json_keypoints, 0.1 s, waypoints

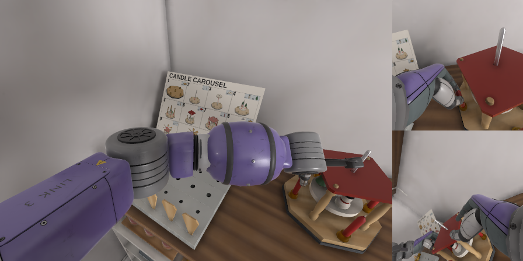R 437 -456 1020, 32 93 -18, 95 -33 1, 15, tips 15 26 125, 15 68 126, 7 43 74, -10 41 66. L 539 -232 912, -2 -35 -94, -100 8 -1, 2, tips 15 -35 124, 16 -59 125, 7 -45 63, -10 -43 56. Base. Head 9 36. Camera 177 14 1315, 80 12 -59, 15 -99 0
{"right": {"points": [398.1, -567.3, 1041.2, 420.1, -450.0, 1019.6, 453.3, -461.5, 1019.9], "thumb": [15.0, 25.7, 124.7], "index": [15.2, 68.2, 125.8], "middle": [6.6, 43.4, 73.8], "ring": [-10.1, 40.6, 65.7]}, "left": {"points": [542.0, -189.9, 1024.3, 528.3, -231.1, 911.9, 550.5, -232.8, 912.0], "thumb": [15.2, -34.6, 123.8], "index": [15.8, -58.6, 124.8], "middle": [6.7, -45.2, 62.9], "ring": [-9.9, -42.9, 55.8]}, "base": [0.0, 0.0, 0.000], "head": [0.155, 0.633]}

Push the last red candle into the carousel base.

{"right": {"points": [397.0, -567.0, 1041.3, 420.4, -450.1, 1019.6, 452.8, -461.6, 1019.8], "thumb": [15.0, 25.2, 124.7], "index": [15.0, 68.0, 125.8], "middle": [6.5, 44.0, 72.6], "ring": [-10.1, 40.1, 64.2]}, "left": {"points": [542.0, -190.9, 1024.3, 526.2, -230.6, 911.4, 552.9, -232.6, 911.5], "thumb": [15.2, -31.9, 124.1], "index": [15.7, -61.6, 125.2], "middle": [6.6, -45.3, 62.9], "ring": [-9.9, -42.6, 56.1]}, "base": [-0.1, 0.2, 0.001], "head": [0.159, 0.634]}
